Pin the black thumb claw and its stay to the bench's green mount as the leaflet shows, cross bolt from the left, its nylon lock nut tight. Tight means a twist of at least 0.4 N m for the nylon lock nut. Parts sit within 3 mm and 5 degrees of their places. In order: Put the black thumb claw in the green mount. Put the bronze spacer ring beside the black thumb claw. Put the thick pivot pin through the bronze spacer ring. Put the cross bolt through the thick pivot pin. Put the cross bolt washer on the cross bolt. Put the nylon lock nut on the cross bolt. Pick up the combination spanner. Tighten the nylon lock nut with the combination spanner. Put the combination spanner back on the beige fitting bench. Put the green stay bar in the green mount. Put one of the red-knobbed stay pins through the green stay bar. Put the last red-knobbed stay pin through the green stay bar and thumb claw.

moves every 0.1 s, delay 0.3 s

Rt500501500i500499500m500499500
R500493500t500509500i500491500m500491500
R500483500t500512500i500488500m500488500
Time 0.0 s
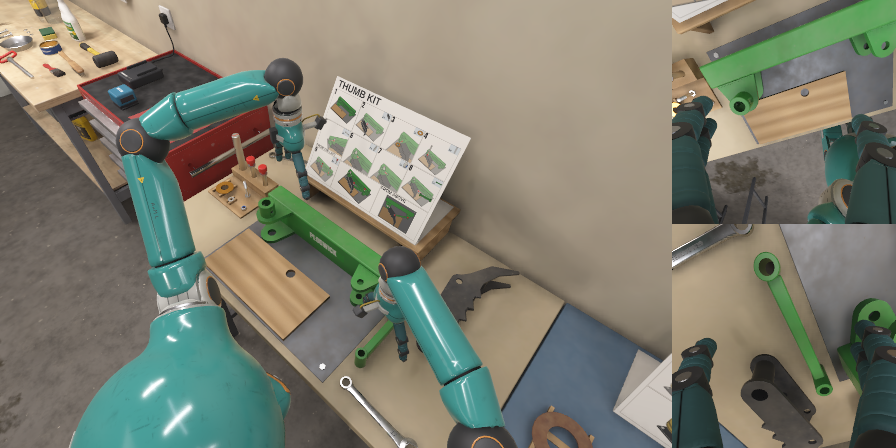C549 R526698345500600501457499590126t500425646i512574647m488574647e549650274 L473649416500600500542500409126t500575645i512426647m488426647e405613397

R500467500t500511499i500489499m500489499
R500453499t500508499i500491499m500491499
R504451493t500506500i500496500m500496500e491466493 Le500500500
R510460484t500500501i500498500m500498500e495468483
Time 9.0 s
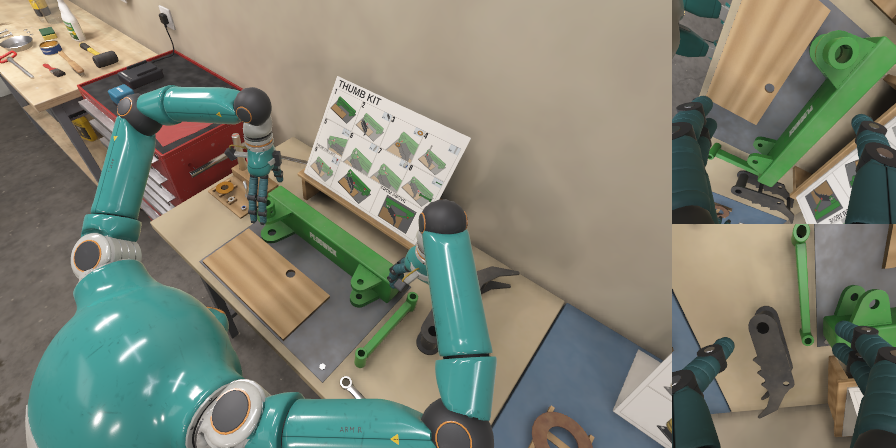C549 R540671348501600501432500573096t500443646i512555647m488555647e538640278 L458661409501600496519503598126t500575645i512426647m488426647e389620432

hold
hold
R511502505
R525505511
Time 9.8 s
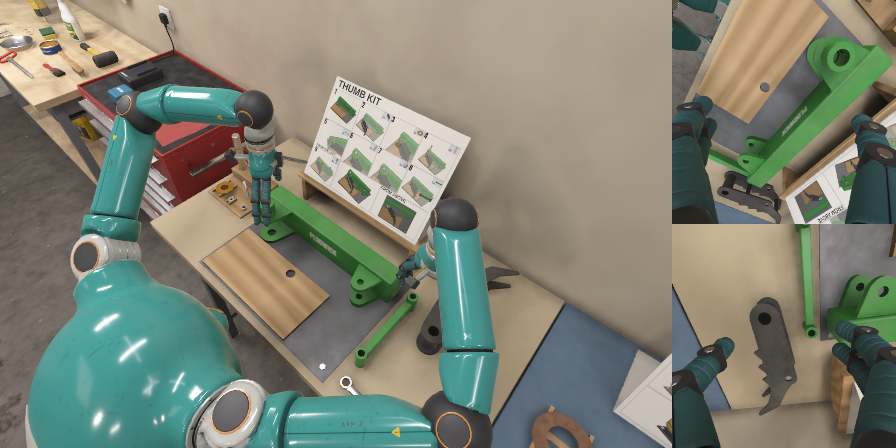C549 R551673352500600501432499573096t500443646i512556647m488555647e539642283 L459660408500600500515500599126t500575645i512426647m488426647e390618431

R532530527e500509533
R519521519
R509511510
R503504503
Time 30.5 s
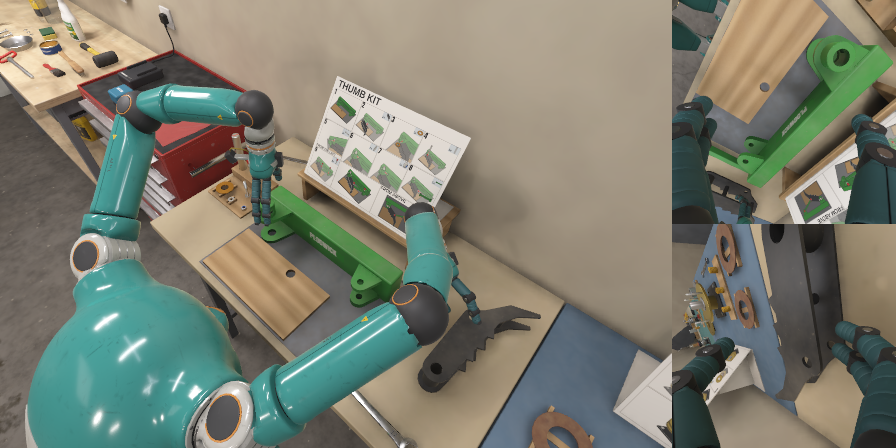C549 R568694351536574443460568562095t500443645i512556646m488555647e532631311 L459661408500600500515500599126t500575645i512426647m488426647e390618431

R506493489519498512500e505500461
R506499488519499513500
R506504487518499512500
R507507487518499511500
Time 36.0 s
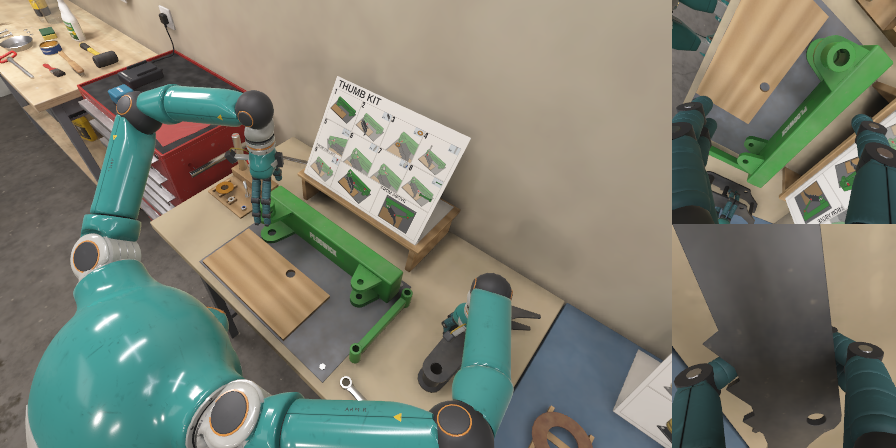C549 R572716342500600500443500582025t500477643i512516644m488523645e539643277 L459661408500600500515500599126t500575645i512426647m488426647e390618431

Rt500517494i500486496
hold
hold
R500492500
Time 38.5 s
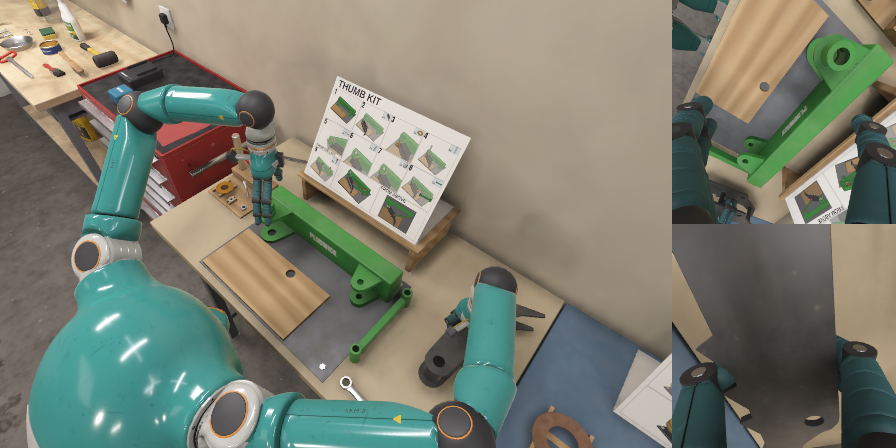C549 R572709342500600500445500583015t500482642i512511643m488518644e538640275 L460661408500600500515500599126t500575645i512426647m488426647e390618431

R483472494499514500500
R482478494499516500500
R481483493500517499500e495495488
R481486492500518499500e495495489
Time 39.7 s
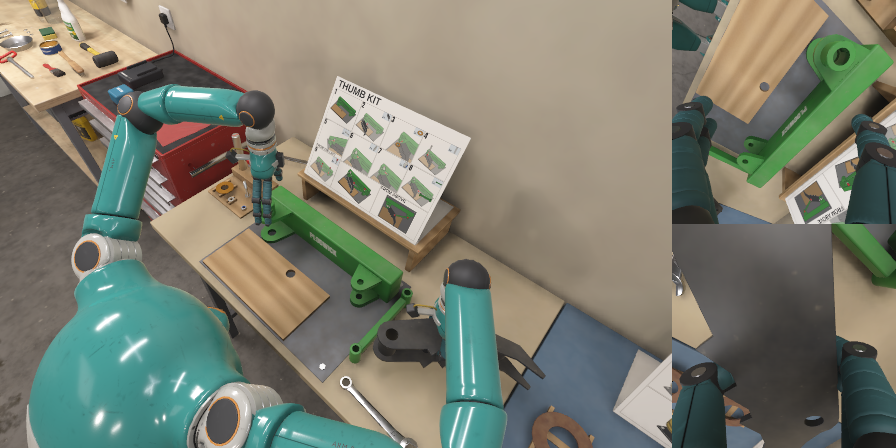C549 R551691333501600500513500599015t500482642i512511643m488518644e532637260 L459661408500600500515500599126t500575645i512426647m488426647e390618431

R475490499500518500500e497496496
R473492501500519500500
R472494502499519500500
R471494503499519500500
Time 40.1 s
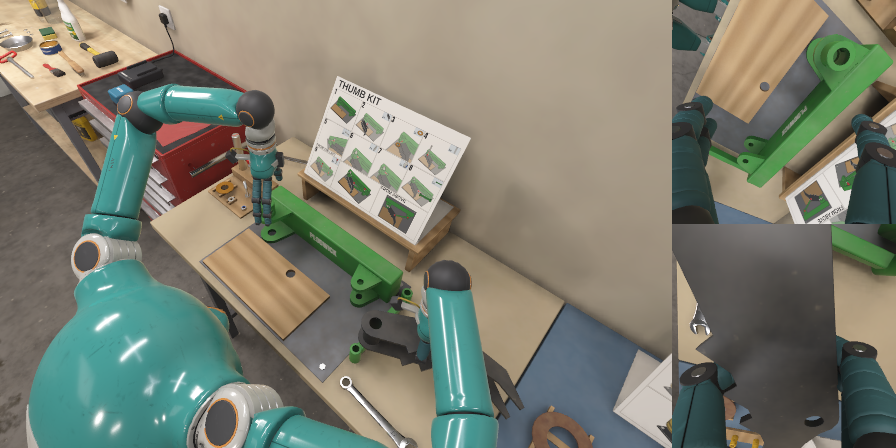C549 R541689331501600500541499591015t500482642i512511643m488518644e531637257 L459661408500600500515500599126t500575645i512426647m488426647e390618431

R472493503500519500500
R472493502500519501500
R471493501499519501500
R472493502499519500500
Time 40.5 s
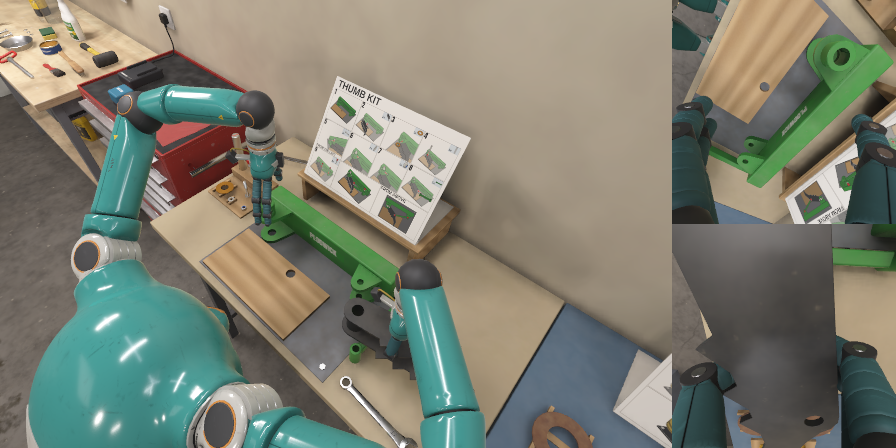C549 R529690332502600500565499576015t500482642i512511643m488518644e531636257 L459661408500600500515500599126t500575645i512426647m488426647e390618431

R472494503500519500500
R473495505500518500500
R474498507500517501500
R476502513500515501500
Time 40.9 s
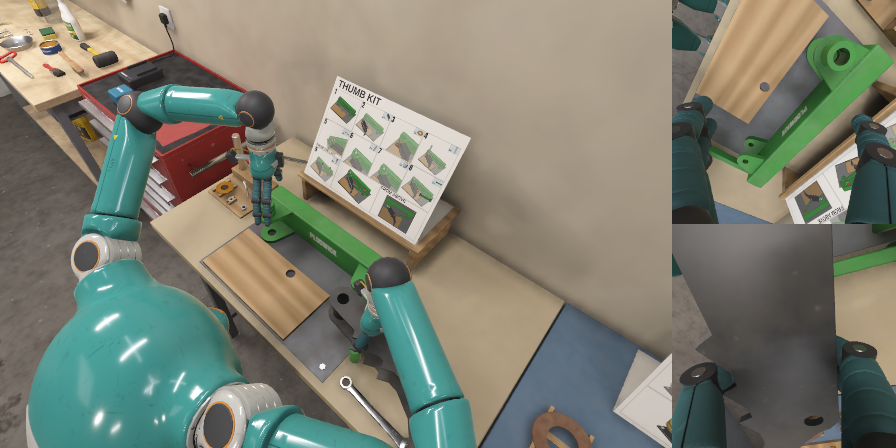C549 R517690332502600500584498554015t500482642i512511643m488518644e531633260 L459661408500600500515500599126t500575645i512426647m488426647e390618431

R477507518499512501500
R478509522500510501500
R479508521500510500500
R484505516500508500500
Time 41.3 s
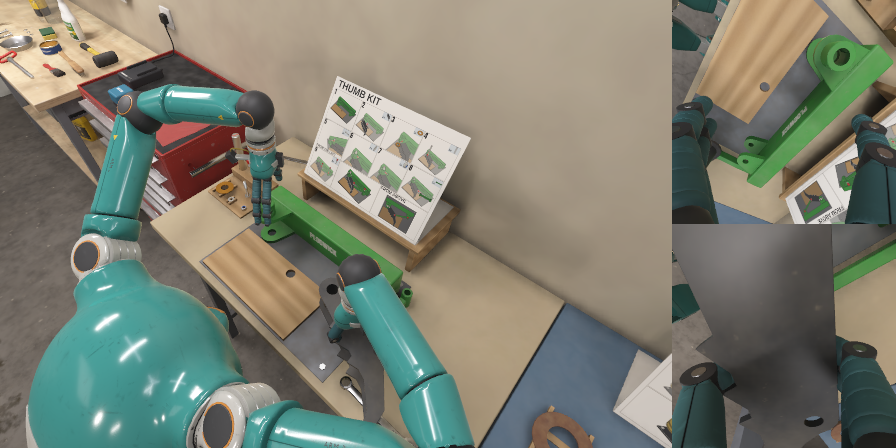C549 R506693337502600500595498532015t500482642i512511643m488518644e532629269 L459661408500600500515500599126t500575645i512426647m488426647e390618431

R490501511500505501500
R495497505
hold
hold
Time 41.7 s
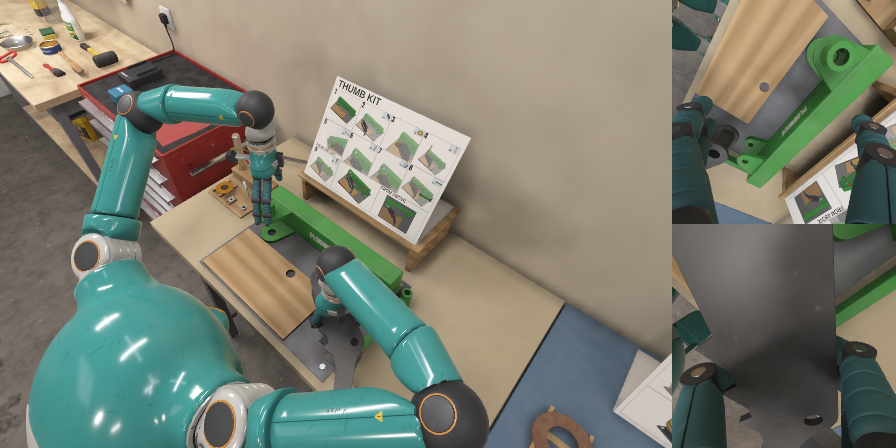C549 R498699345502600499598498520015t500482642i512510643m488518644e533626282 L459661408500600500515500599126t500575645i512426647m488426647e390618431

hold
hold
B500503500
B499507500
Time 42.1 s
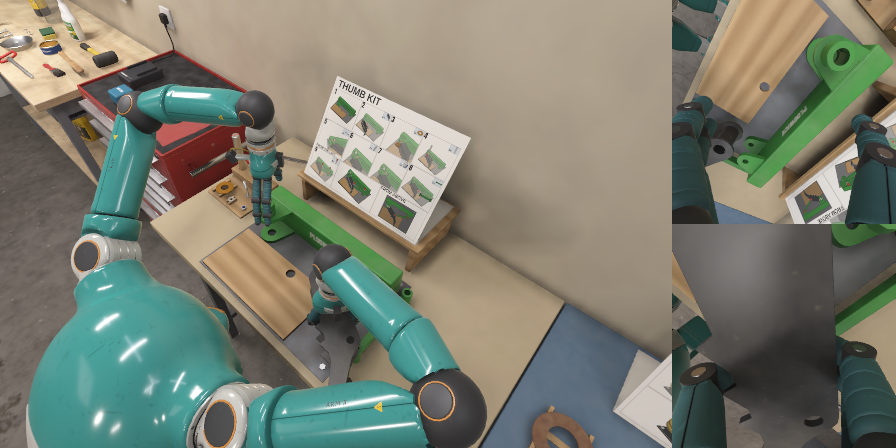C549 R498699346502600500598498519015t500482642i512510643m488518644e533626282 L459661408500600500515500599126t500575645i512426647m488426647e390618431

B499512500
B498517501
R498492501500501500500 B497521501
B497525500
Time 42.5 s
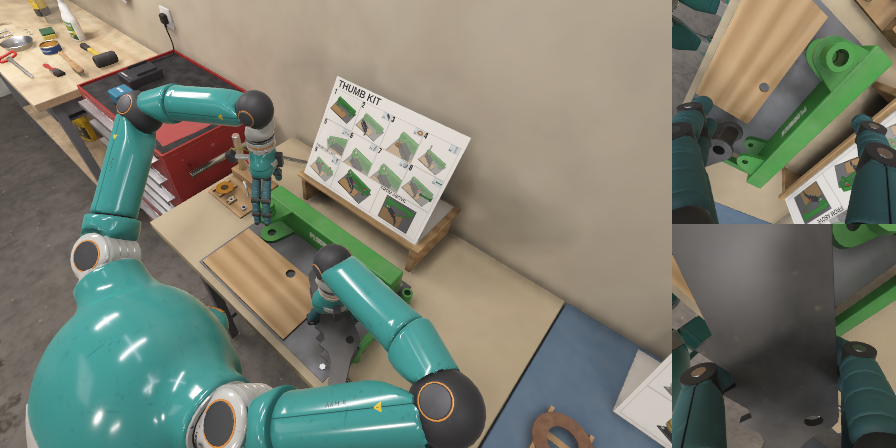C549 R496699347501600500598499519015t500482642i512510643m488518644e530626284 L458661409500600500515500599126t500575645i512426647m488426647e388618433

R498493500500500501500 B497528500
B497531501
B497534501
B496535501
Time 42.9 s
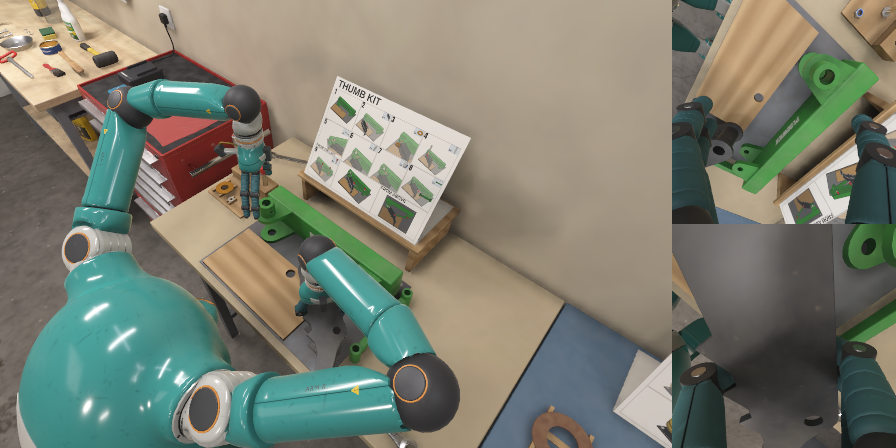C549 R488699353502600500598498518015t500482642i512510643m488518644e522626290 L450661415500600500514500599126t500575645i512426647m488426647e379618439

R499493500 B496536501
B496537501
B496536500
B496535500
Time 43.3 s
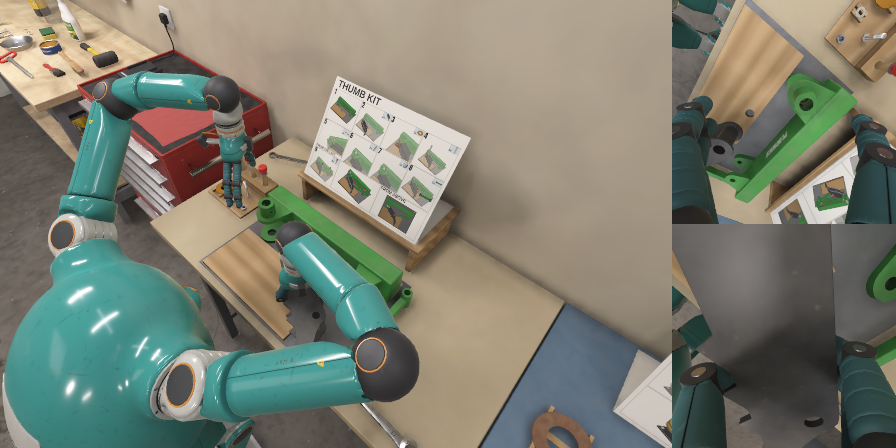C549 R476699362501600500598499519015t500482642i512510643m488518644e509626300 L437661425500600500514500599126t500575645i512426647m488426647e366618448

B496533501
B497531501
B497528500
B497524500
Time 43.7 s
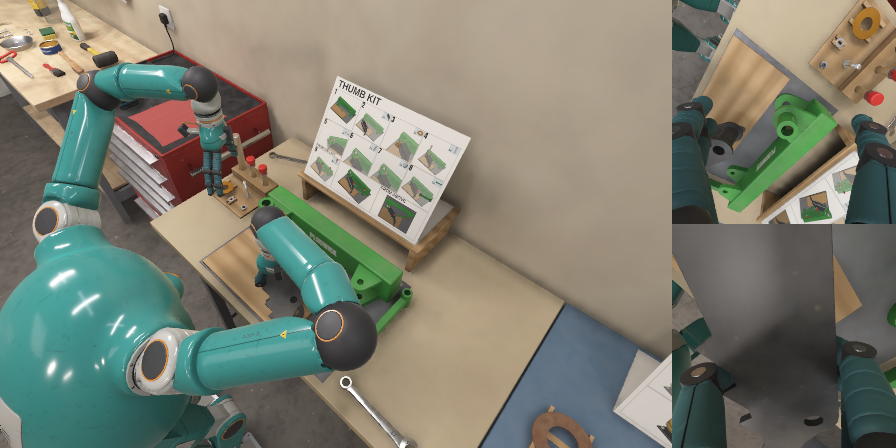C549 R463699372501600500598499519015t500482642i512510643m488518644e497626309 L424661434500600500514500599126t500575645i512426647m488426647e353618457

B498520501
B499516501
R500493499500500501500 B499511500
B499507500
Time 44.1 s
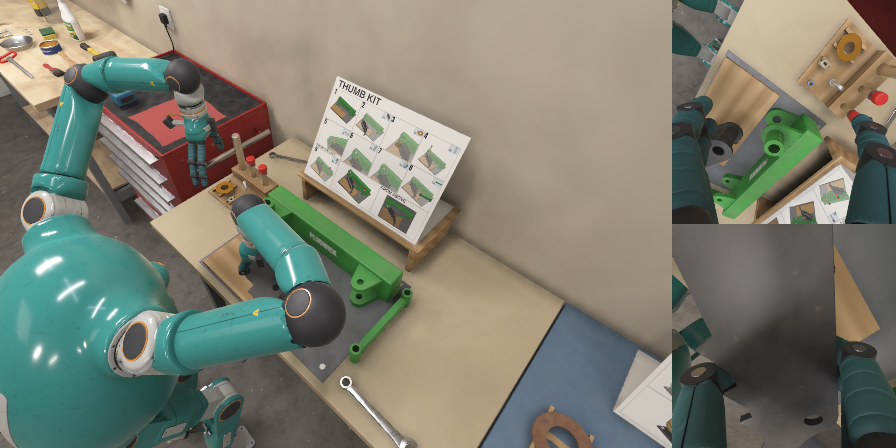C549 R453699379501600500598499519015t500482642i512510643m488518644e488626316 L414661441500600500514500599126t500575645i512426647m488426647e344618464

hold
hold
R500494500
hold
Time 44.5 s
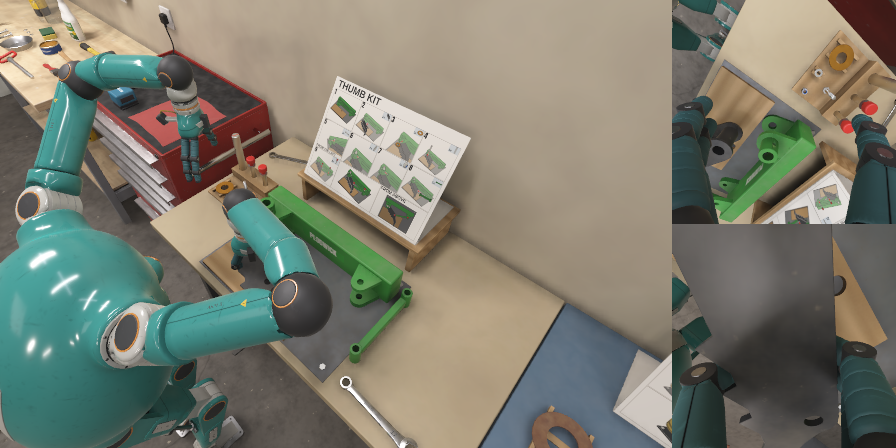C549 R449699381501600500598499519015t500482642i512510643m488518644e485626318 L410661444500600500514500599126t500575645i512426647m488426647e341618466

hold
hold
hold
hold
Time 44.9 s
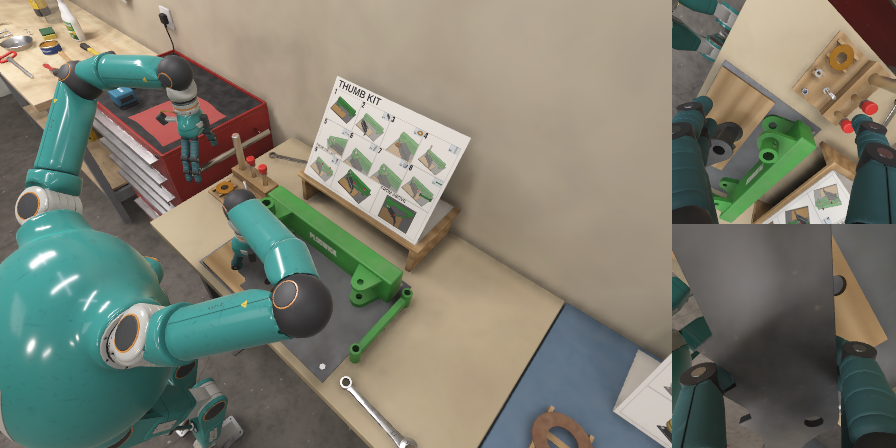C549 R450699381501600500598499519015t500482642i512510643m488518644e485626317 L411661444500600500514500599126t500575645i512426647m488426647e341618466

R500498501 L498514500t500493500i500507500m500507500
R500504502500499500500 L498529501t500488500i500512500m500512500
R501513504499498500500 L497534502t500489500i500511500m500511500
R502517506 L497531501t500491500i500511500m500511500
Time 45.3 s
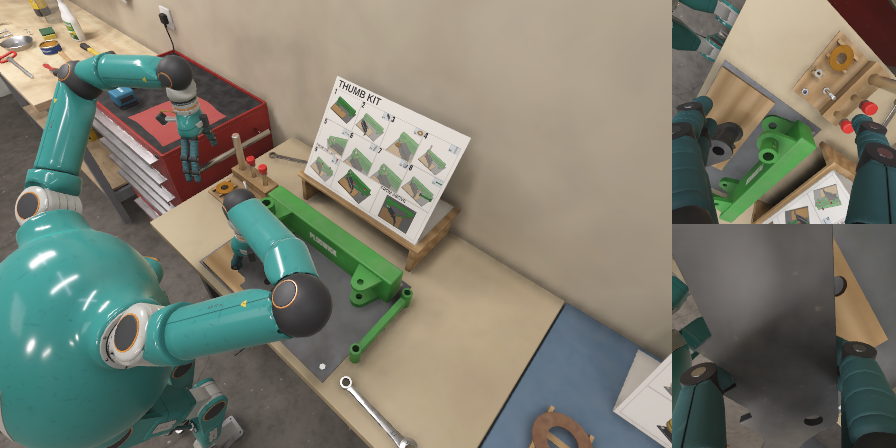C549 R450699381501600500598499519015t500482642i512510643m488518644e485627318 L411661444500600500514500599126t500575646i512426647m488426647e341619466

R503515506500499500500 L498519500t500493500i500511500m500511500
R502509506500499500500 L499506500t500494500i500511500m500511500
R501504505 Lt500494500i500511500m500511500
R501501505 Lt500494500i500504500m500504500
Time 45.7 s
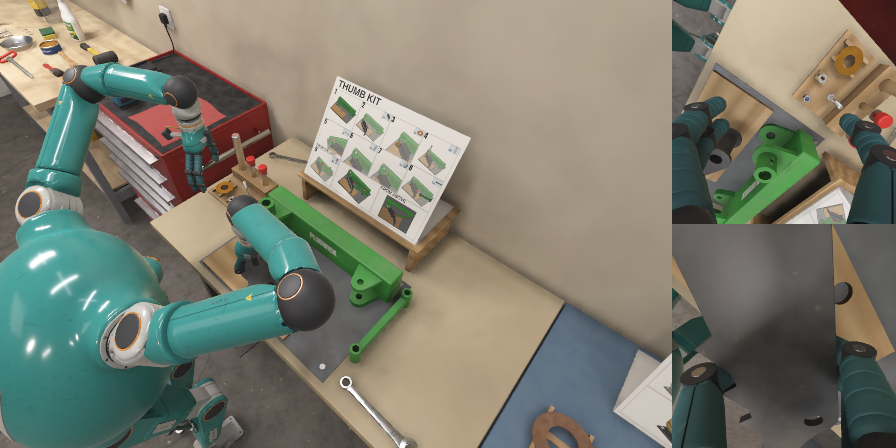C549 R451708383501600499598499521015t500482642i512510643m488518644e487630323 L410675444499600500514500599102t500561646i512442647m488442647e340624469

R502498506 Lt500493500i500504500m500504500
R502496508 Lt500492500i500503500m500503500
R502495509 Lt500497500i500506500m500506500
R502494509 Lt500501500i500502500m500502500
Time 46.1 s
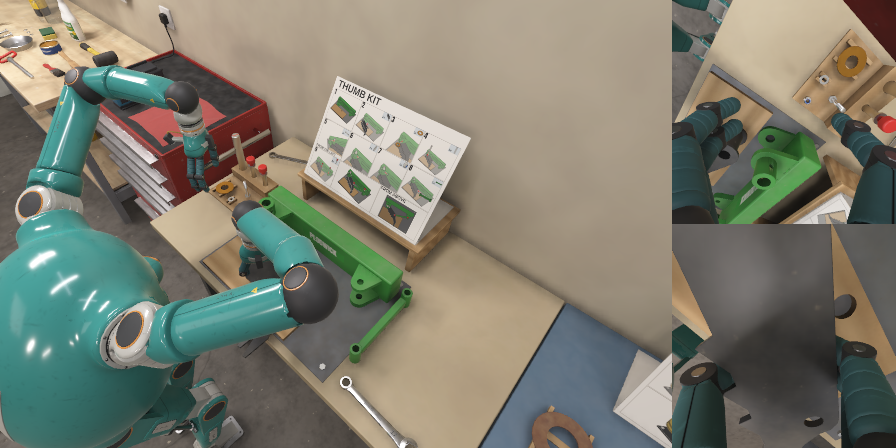C549 R452712386502600499598499522015t500482642i512510643m488518643e488631326 L410676444500600500514500599084t500553646i512452647m488452647e340624470

R501493508 Lt500498500
R500493505 Lt500491499i500507499m500507499
Lt500497500i500499500m500499500
hold
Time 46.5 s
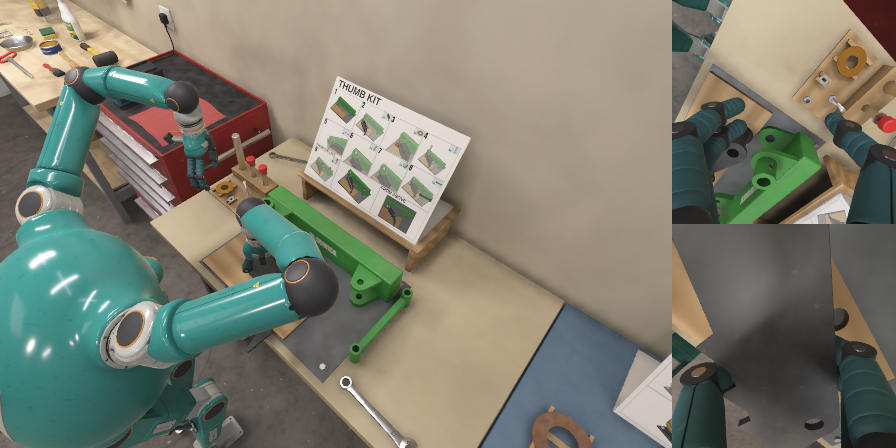C549 R453713390502600499598499522015t500482642i512510643m488517643e488631329 L410676444500600500514500599076t500549646i512456647m488456647e340624470

Lt500503500
hold
hold
hold
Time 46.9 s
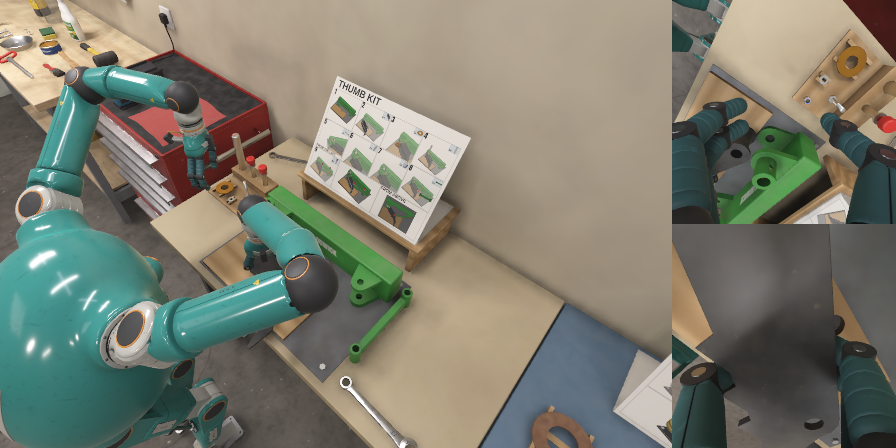C549 R453713391502600499598499522014t500482642i512510643m488517643e488631330 L410676444500600500514500599073t500546646i512456647m488456647e340624470

L499499499
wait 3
R500494502
R501493505e498498503
R502493509e498497505
R503493512e498499508
R504493514e498499509
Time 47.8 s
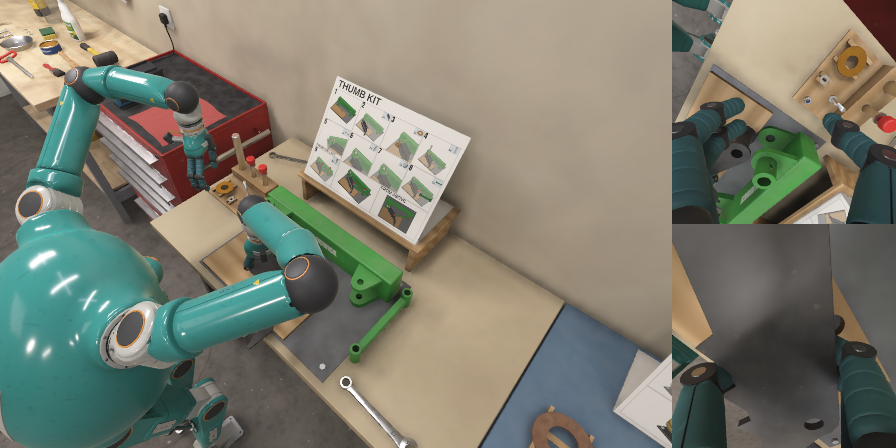C549 R453713391502600499598499522014t500482642i512510643m488517643e487631331 L410676444500600500514500599074t500546646i512455647m488455647e340624470

R504493515e497499511
R505493516e497499511
R504493515e497499511
R504493515e497499511
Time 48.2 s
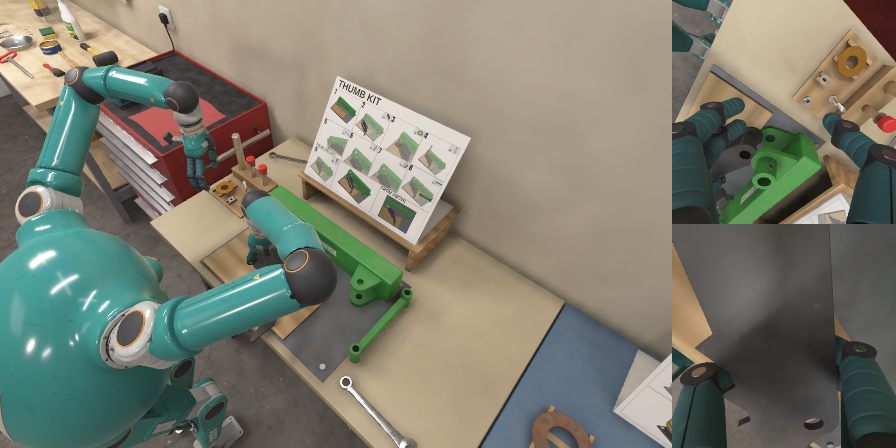C549 R455713397502600499598499522014t500483642i512510643m488517643e487631335 L410676444500600500514500599074t500546646i512455647m488455647e340624470

R504493515e498501510
R503494512e498500508
R502495508e498499505
R501495504e499500502
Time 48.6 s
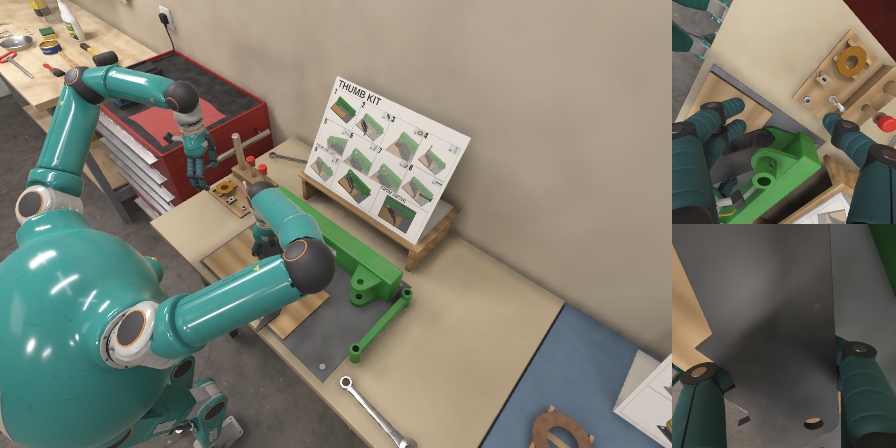C549 R457713404502600499598499522014t500483642i512510643m488517643e486632340 L410675444500600500514500599074t500546646i512455647m488455647e340624470

R500495502e500500500
Re499498500
hold
hold
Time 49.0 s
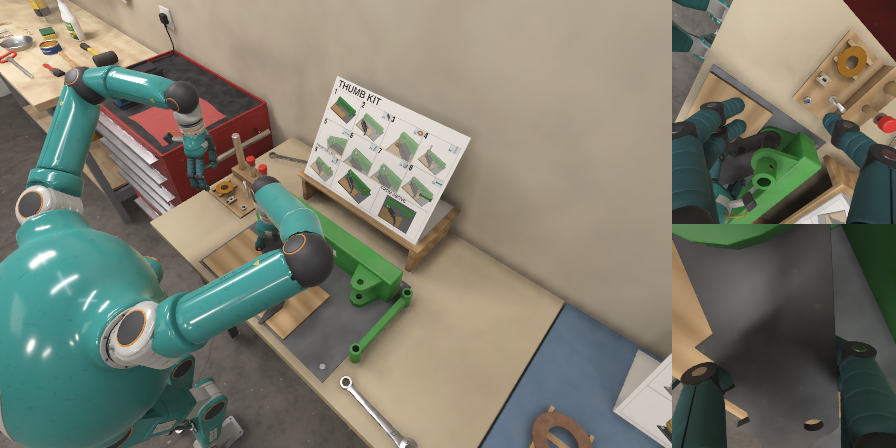C549 R458713407502600499598498522013t500483641i512510643m488517643e486632342 L410676444500600500514500599074t500546646i512455647m488455647e340624470

hold
R500494499
R500493499
R500493499500499501500
hold
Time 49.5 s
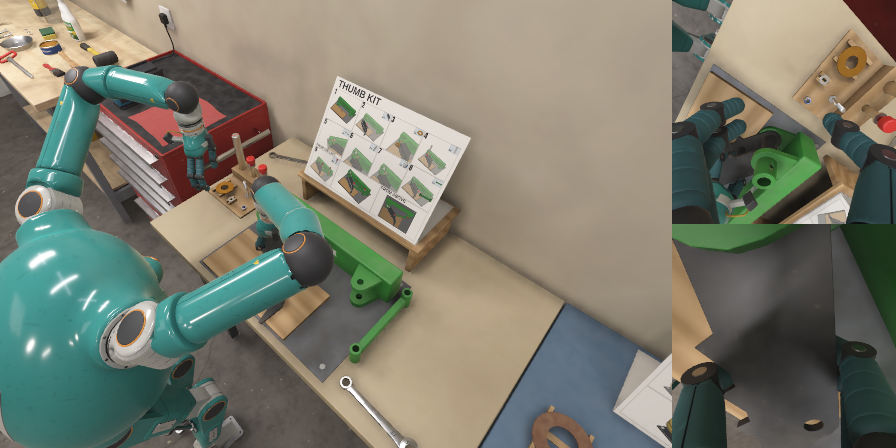C549 R458713407502600499598498522013t500483641i512510643m488516643e486632342 L410676444500600500514500599074t500546646i512455647m488455647e340624470

R499494500501499501500
R499495500
hold
hold
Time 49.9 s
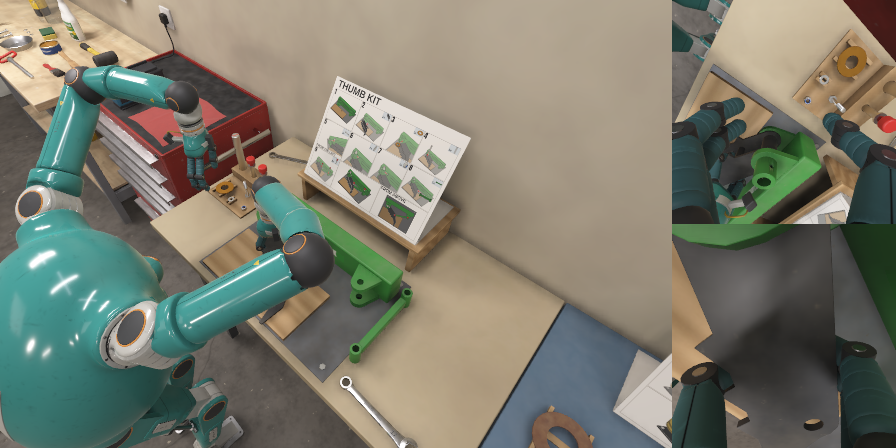C549 R458713407502600500597498523013t500483641i512510643m488516643e486632342 L410676444500600500514500599074t500546646i512455647m488455647e340624469

R500501499499500500500t500508497i500494498m500494498
Rt500499500i500499500m500499500
R499499499t500497501i500502501m500502501
Rt500496501i500504501m500504501
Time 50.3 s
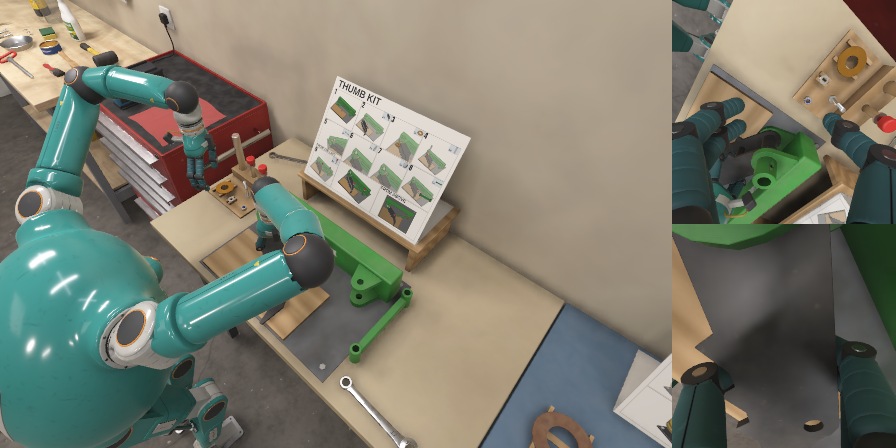C549 R458714407503600500597497523011t500484641i512509642m488515643e486632342 L410675444500600500514500599074t500546646i512455647m488455647e340624469

Rt500497500i500504500m500504500
R499499499500500501500t500491501i500514501m500509501
Rt500478502i500526502m500522502
Rt500470503i500534502m500531502
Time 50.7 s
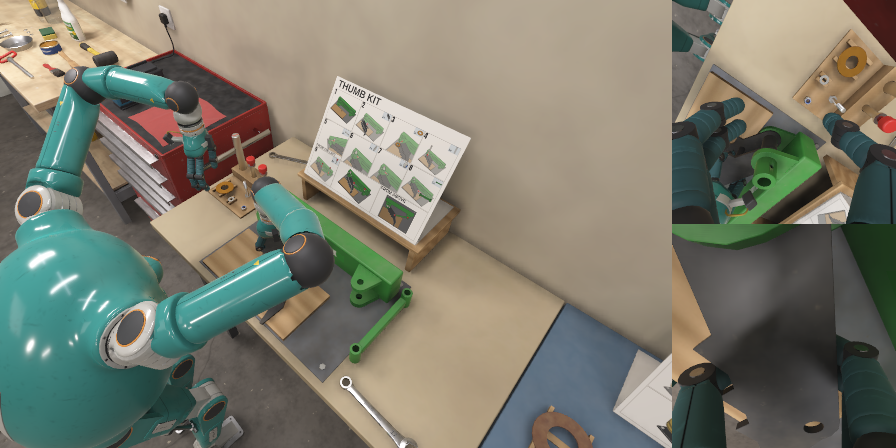C549 R458713407502600500597498523020t500479642i512514643m488520644e486633342 L410676444500600500514500599074t500546646i512455647m488455647e340624470

R501501500t500470502i500532502m500530501
Rt500482501m500518501
R500500500m500508500
hold
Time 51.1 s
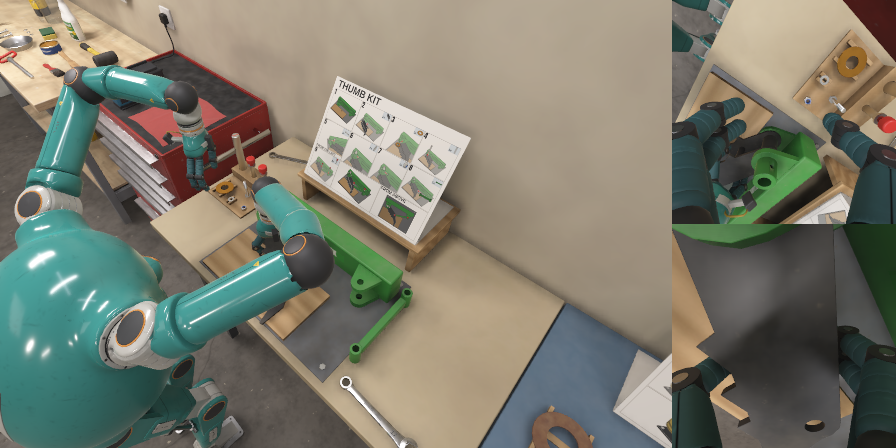C549 R458713407501600500597499523081t500450645i512547647m488549647e486633342 L410676444500600500514500599074t500546646i512455647m488455647e340624470

hold
hold
hold
hold
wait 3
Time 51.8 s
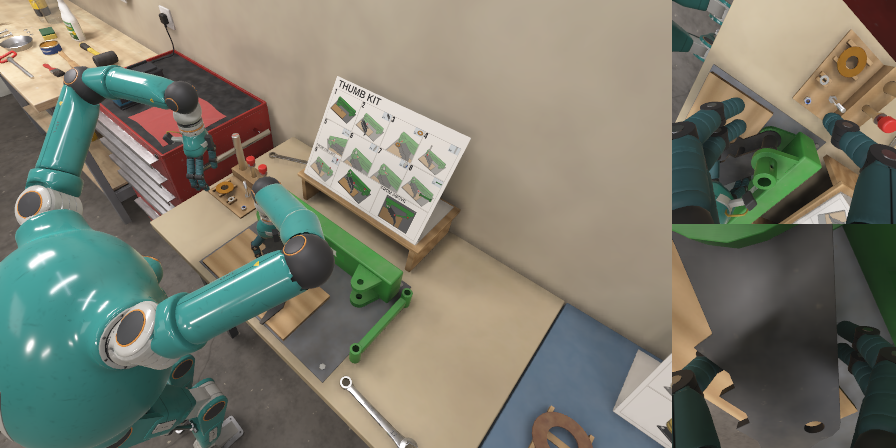C549 R459713407501600500597499523098t500442646i512557647m488557647e486633342 L410676444500600500514500599074t500546646i512455647m488455647e340624470

hold
R501500500
hold
R501500500
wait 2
R500494500 L499504506500496500500
R500487500 L498510513500490500500
R500478500 L496518522500483500500
R500472500e495487494 L495523529500477500500
R501469498e495486491 L495525534500474500500
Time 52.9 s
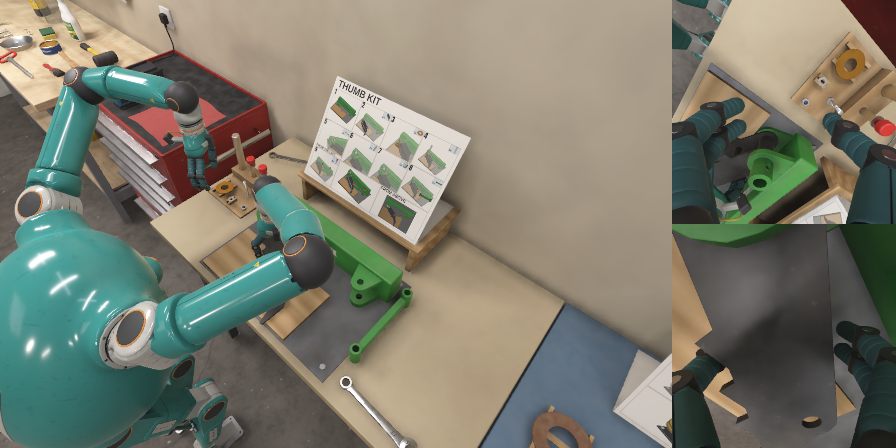C549 R459711407502600500597499523098t500442646i512557647m488557647e486632341 L409678447500600500506500600074t500546646i512455647m488455647e339625470

R502469492500499500500e496488486 L495526534500474500500
R506470479500498501500 L495526534500474500500
R510471466500496501500 L495525533500474500500e493510505
R515472455500495501500 L495525532500474500500e494508504
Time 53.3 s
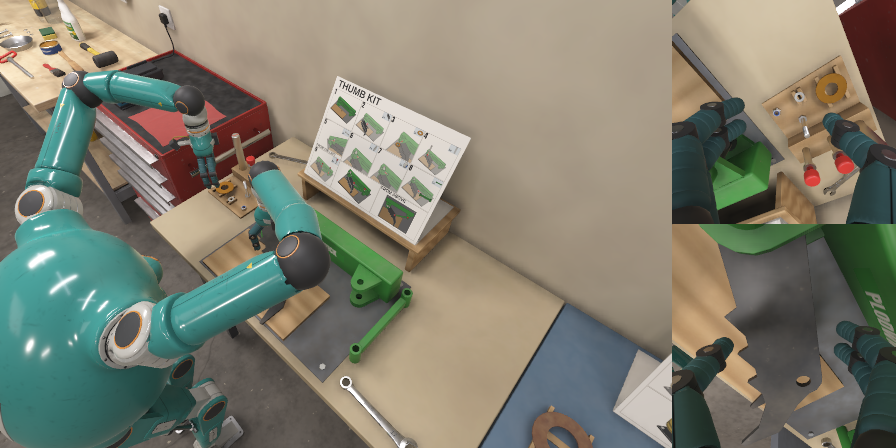C549 R459698405502600500597498524098t500442646i512557647m488557647e484627336 L407689460499600499470500595074t500546646i512455647m488455647e334630474

R518476449499495501500 L495524531500476500500e495508504
R524483448499494501500 L496519525500481500500
R531490449499492501500 L498513517501487500500
R537497451499492500500 L499507508501494500500
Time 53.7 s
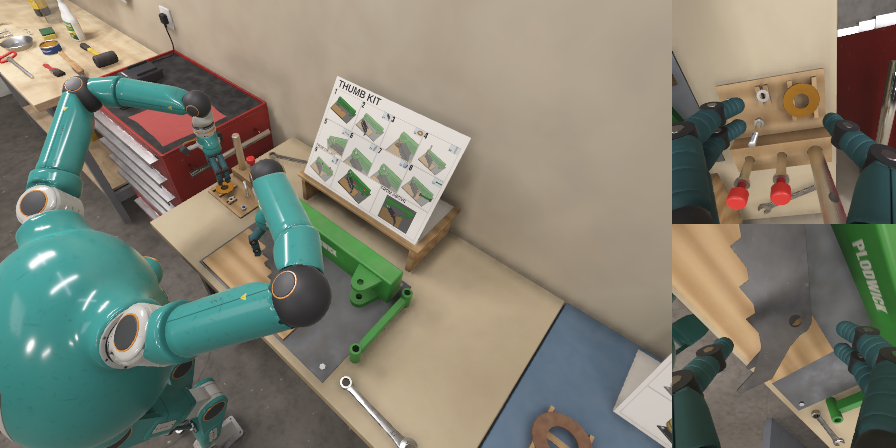C549 R465686387500600501595500530098t500442646i512557647m488557647e485627315 L404700475499600499436501577074t500546646i512455647m488455647e331634476

R541500452499492500500
R542501452499491500500 L500499500500500500500
R541501453500491500500
R542502452500491500500
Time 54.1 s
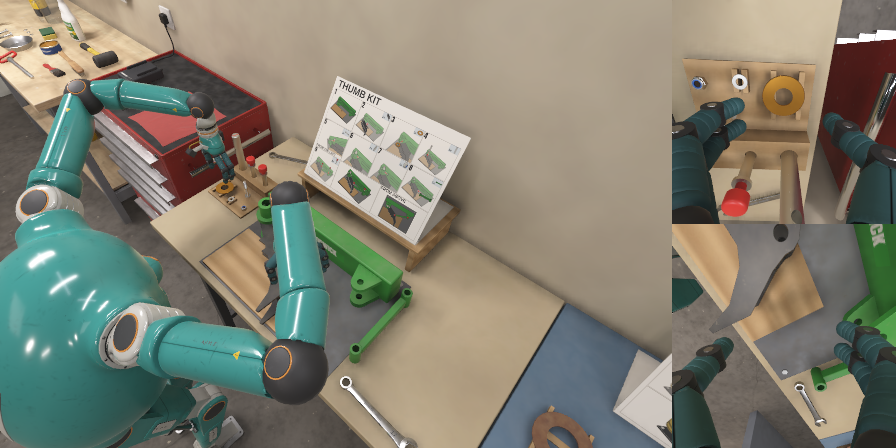C549 R481683365500600500591500541098t500442646i512557647m488557647e483636291 L404703479499600499427500568074t500546646i512455647m488455647e330636476

R541502453499491499500
R541501453499491499500e488517477
R539501455499492500500
R530501466499494500500
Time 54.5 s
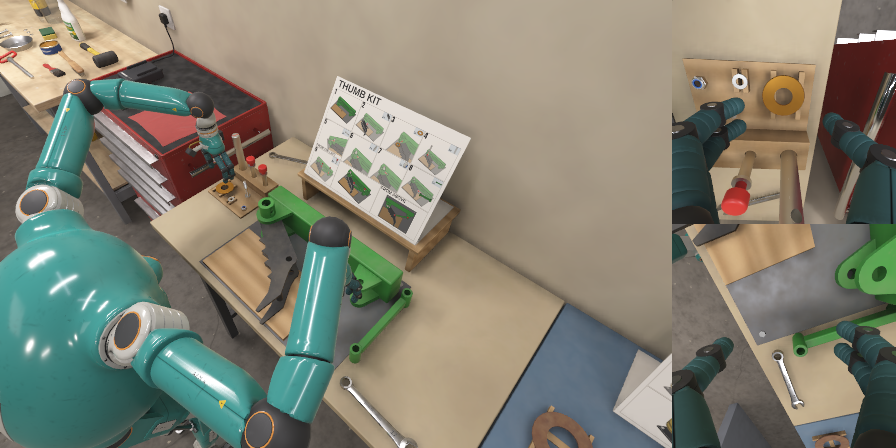C549 R499684345499600501585500553098t500442646i512557647m488557647e477645276 L404703479499600499427500568074t500546646i512455647m488455647e330636476

R521501477499496499500 L500500500
R511500489
R503500497500499499500
hold
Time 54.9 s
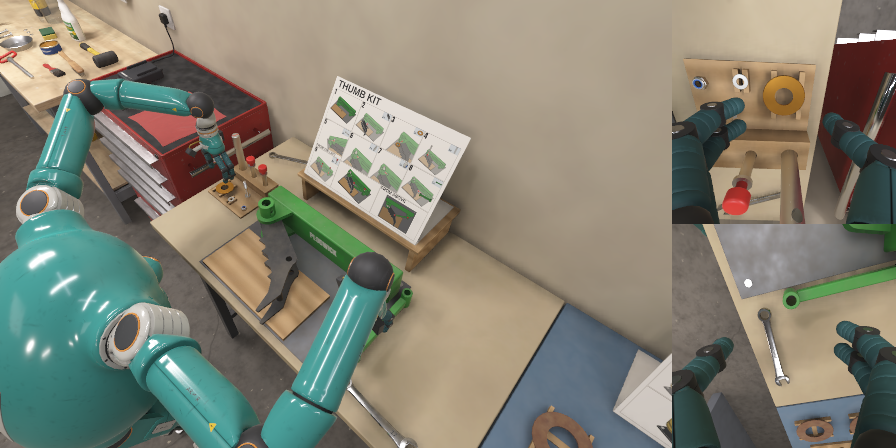C549 R513684329499600500579501561098t500442646i512557647m488557647e474649270 L404703479499600499427500569074t500546646i512455647m488455647e330636476

hold
hold
hold
hold
L501500500
